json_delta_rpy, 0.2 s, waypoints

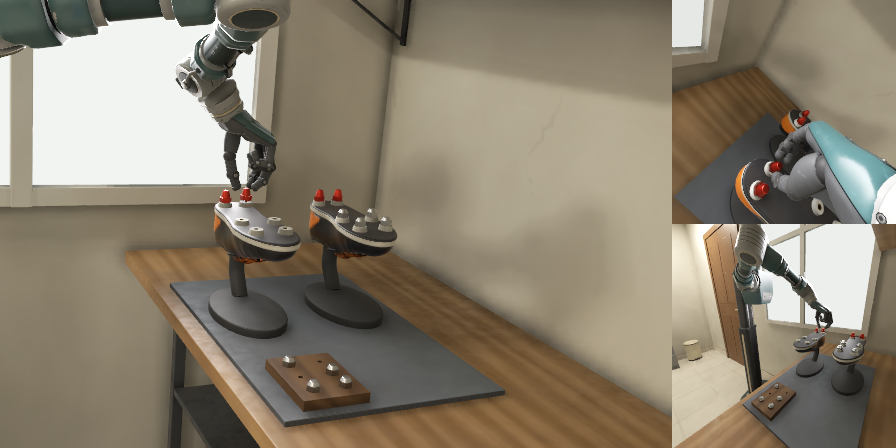R 528 -135 222, -1 0 -100, 99 -13 -1, 18, tips 15 30 124, 23 63 126, 6 63 125, -10 40 66, -22 40 59. Base. Camera -385 -1273 533, 69 68 -25, 72 -69 10

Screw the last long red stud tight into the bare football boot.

{"arm": {"position": {"x": 1.0, "y": -1.6, "z": -3.4}, "rotation": {"roll": 0.3, "pitch": -0.5, "yaw": 25.5}, "thumb": {"thumb_x": 0.0, "thumb_y": -0.4, "thumb_z": 0.1}, "index": {"index_x": 0.0, "index_y": -0.1, "index_z": 0.0}, "middle": {"middle_x": 0.0, "middle_y": 0.1, "middle_z": 0.0}, "ring": {"ring_x": 0.0, "ring_y": 0.3, "ring_z": 0.3}, "little": {"little_x": 0.1, "little_y": 0.1, "little_z": -0.1}}}
